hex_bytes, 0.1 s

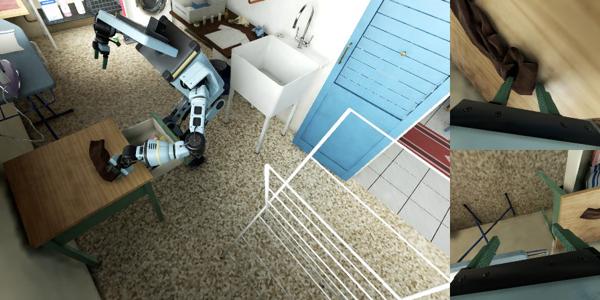R -673 844 1214, -32 91 -26, 63 0 -78, 110. L -477 1065 579, -58 81 -5, 74 50 -44, 48. Base. Camera 1806, 8 81 59, 100 -10 0

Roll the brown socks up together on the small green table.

8008008008008008000007FD7F78128008008009CF800800800
